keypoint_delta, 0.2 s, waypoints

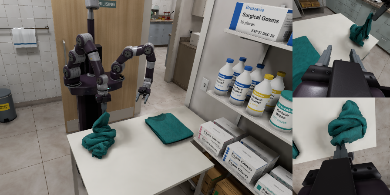R -211 786 1170, 9 98 -19, -89 0 -45, 3. L 41 804 1386, -23 43 -87, -97 0 26, 60. Base. Camera 1815, 5 48 87, 99 -10 0

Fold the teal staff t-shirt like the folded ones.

R515460493503496487512495490 L500500500 B500500500
